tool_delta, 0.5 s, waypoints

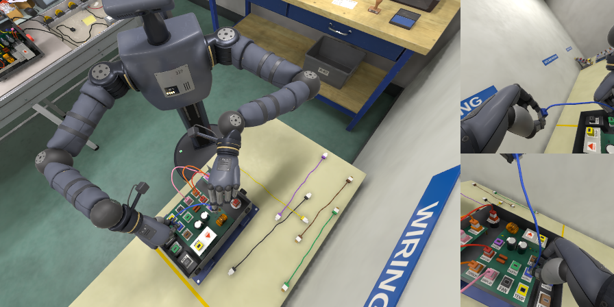R -249 719 90, 13 96 26, 75 8 -66, 0, tips 16 40 125, 17 54 126, 7 45 63, -10 43 56, -22 42 51. L -82 558 117, -12 76 -64, 7 65 75, 5, tips 16 -32 124, 16 -58 125, 7 -45 62, -10 -43 56, -22 -41 51. Base. Camera 862, -7 90 43, 100 8 0

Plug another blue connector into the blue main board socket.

R495502513497500498500t500515495i502484494m500500501r500500500l500500500 L500500500500500500495t501489497i502510497m500500500r500500500l500500500 B500500500
